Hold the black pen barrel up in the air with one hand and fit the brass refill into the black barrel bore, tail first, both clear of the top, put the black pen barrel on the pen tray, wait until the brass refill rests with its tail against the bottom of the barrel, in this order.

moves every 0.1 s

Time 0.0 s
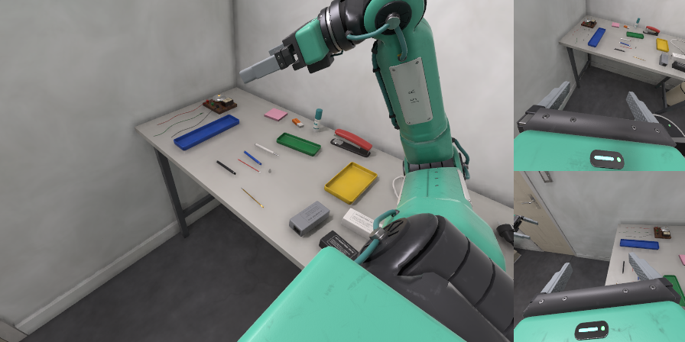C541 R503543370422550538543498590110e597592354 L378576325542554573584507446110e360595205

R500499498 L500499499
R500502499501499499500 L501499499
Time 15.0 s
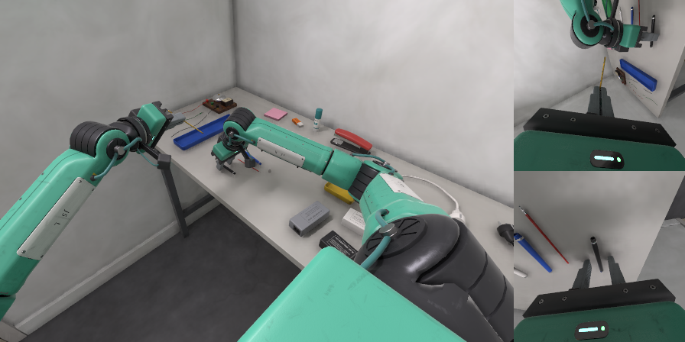C541 R475643419470590530430500428033e572609359 L456582394542525587439579506001e399598264

R500503498e497505498
R500504498e498504498
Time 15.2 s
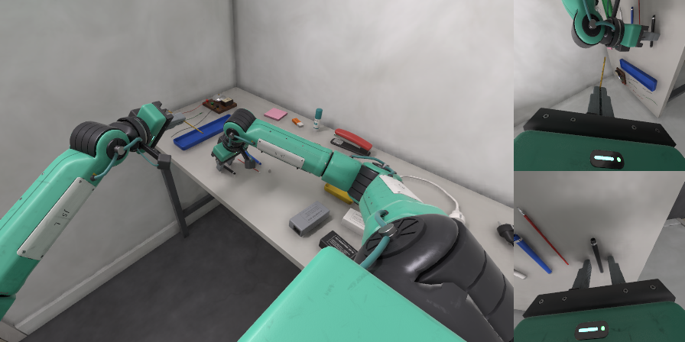C541 R474644419469590530430500428032e572610358 L456582394542525587439579506001e399598264

R500499499
hold
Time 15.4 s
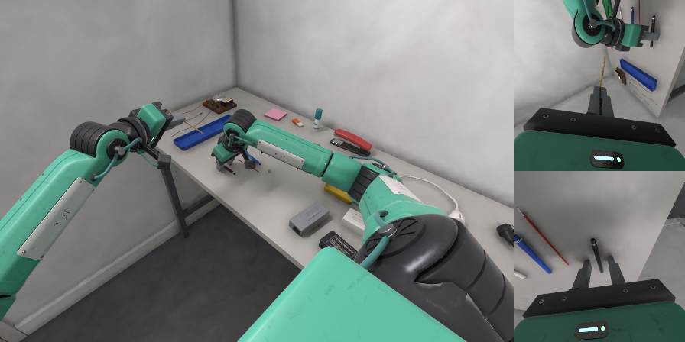C541 R474644419469590530430500428033e572610359 L456582394542525587439579507001e399598264

hold
hold
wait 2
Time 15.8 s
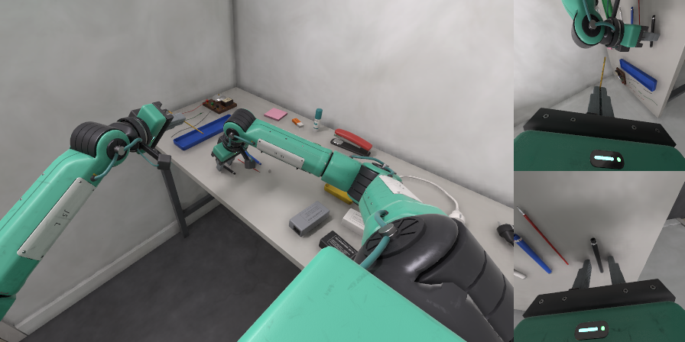C541 R474644419469590530430500428032e572610358 L456582394542525587439579506001e399598264

R500499498500500500468
hold
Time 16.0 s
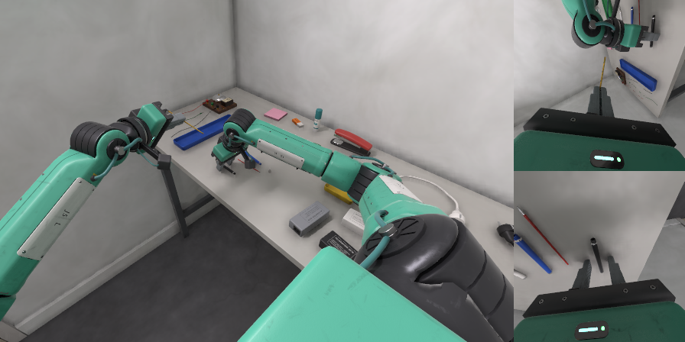C541 R474644419469590530430500428032e572610358 L456582394542525587439579506001e399598264

hold
hold
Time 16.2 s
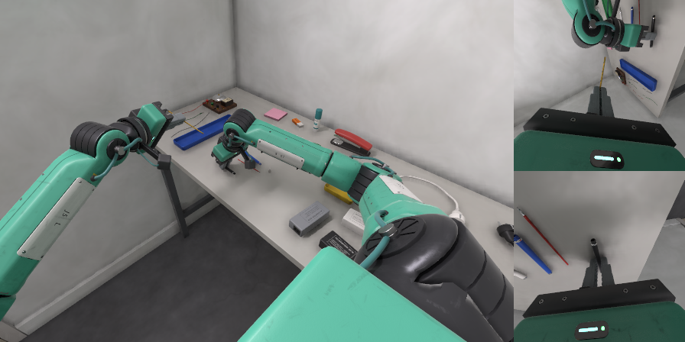C541 R474644419469590530430500428008e572610358 L456582394542525587439579506001e399598264

hold
hold
R501492499
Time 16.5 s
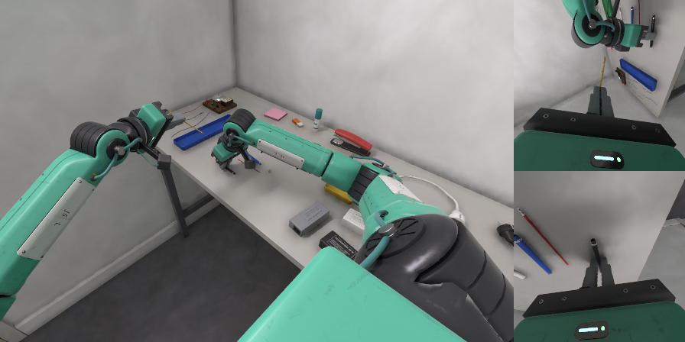C541 R474644419469590530430500428008e572610358 L456582394542525587439579506001e399598264

R503485500
R505478500497505502500 L501498498
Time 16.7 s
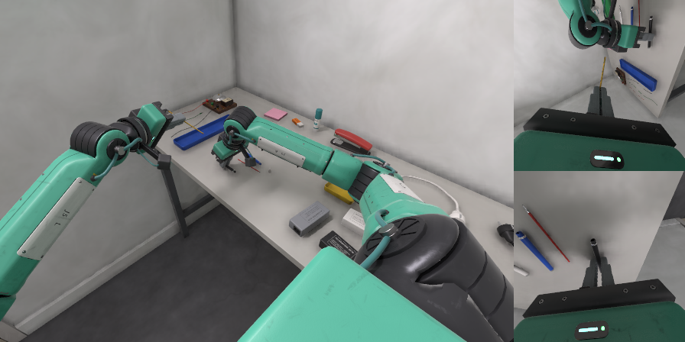C541 R475641419470590530430500428008e572608359 L456582394542525587439579506001e399598264

R507475499494510503500
R508477499492513504500 L501499498
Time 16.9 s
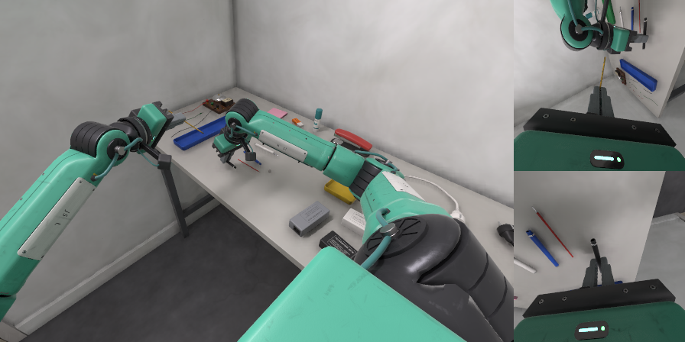C541 R476636419469591528425495434008e573607360 L456582394542525587439579506001e399598264

R507483498491515504500 L501500498
R507486497491516503500 L502500498
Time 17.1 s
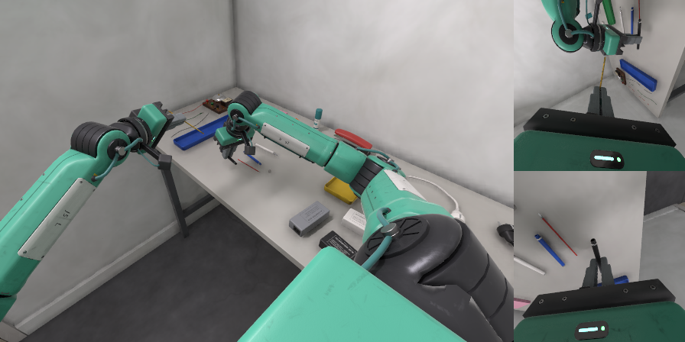C541 R478632419469592525418488444008e573606360 L456582394542525587439579506001e399598264

R506487496491516503500 L502500498
R506487496491516503500e495503500 L502500498
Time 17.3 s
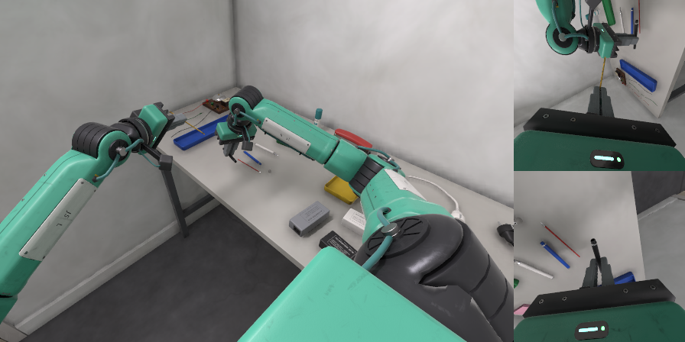C541 R479630418470593523414484452008e573605360 L457583394542525587439579506001e400599264

R507488495490516503500 L502500499
R507489494491516503500 L502500499
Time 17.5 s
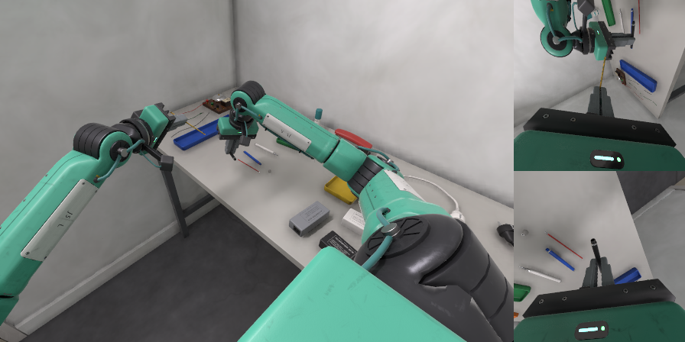C541 R481627417470594519408477468008e572606360 L457583394542525587439579506001e400599264

R507489494491516502500 L502500498
R507489493491516502500 L503500498
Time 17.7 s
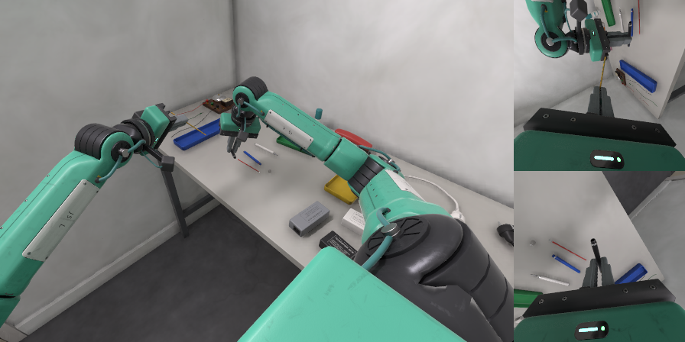C541 R483625416471594516405474482008e572606360 L458583394542525587439579506001e400599264

R506489493491516502500 L502500498
R506489492491516502500 L502500498
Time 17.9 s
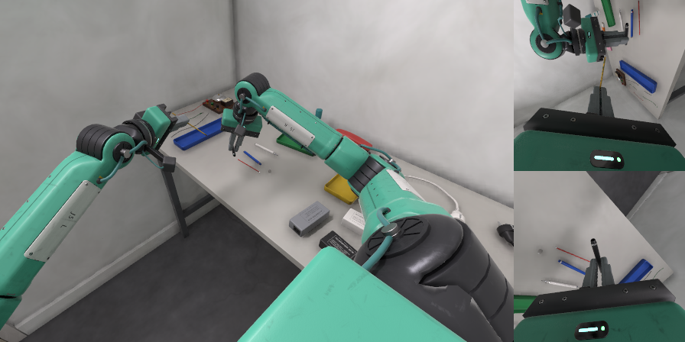C541 R484623415471595513404471495008e572606360 L458584394542525587439579506001e400599264

R506490492491517501500 L502500498
R507490491491517500500e496503500 L503499498
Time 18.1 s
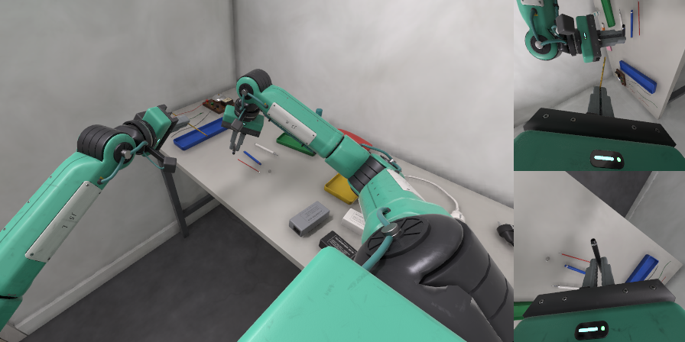C541 R485621413472595510405471510008e572605361 L458584394542525587439579506001e400600264

R506490490491516501500e500497502 L502499498
R505491490491516501500e506490503 L502500498
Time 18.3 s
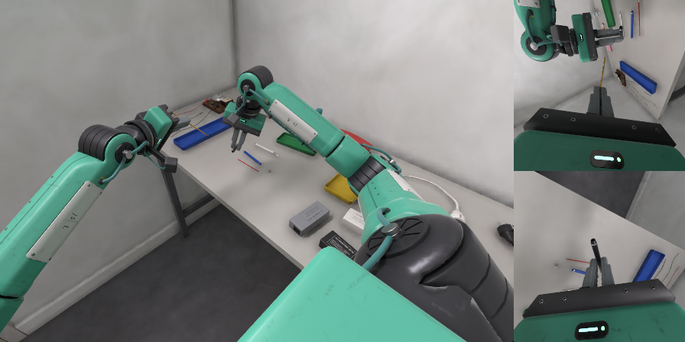C541 R487619411472596507407471524008e573605361 L459584394542525587439579506001e401600264

R505490490491516500500e508486504 L502500498
R505491488491516500500e507488503 L503500498
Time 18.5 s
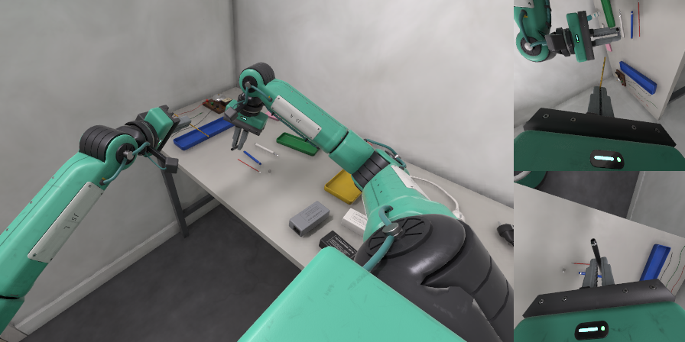C541 R488617410473596504411473538008e575602361 L459584394542525587439579506001e401600264

R505491488491517500500e505491502
R504492488491516499500e506488503 L502500498
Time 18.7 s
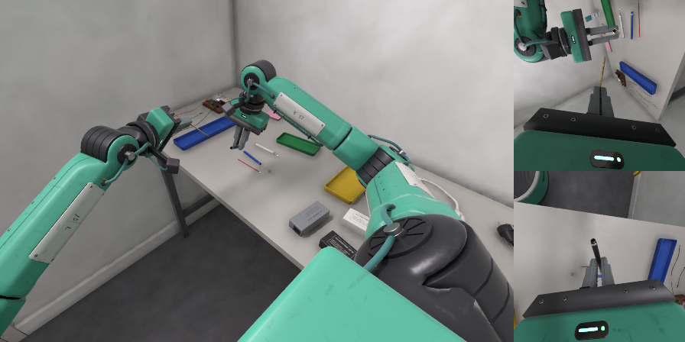C541 R489615407473596501417476551008e576600362 L460584394542525587439579506001e401600264

R504492488492516499500e506490502 L502500498
R503493488492516499500e504492502 L503500499
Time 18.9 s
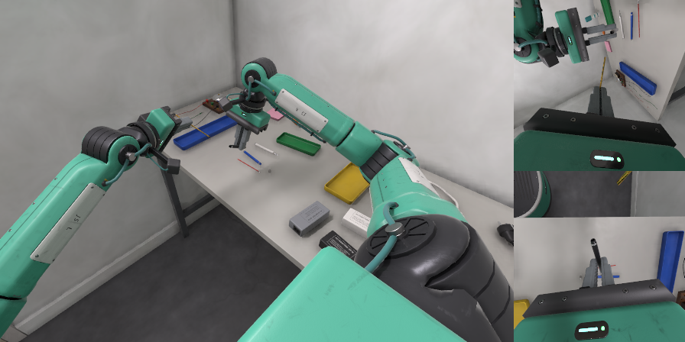C541 R490614405474596498424481562008e578597362 L460585394542525587439579506001e401600264

R503493488491517499500e506488502 L503500499500500501500
R502493488491517498500e503490502 L502500498
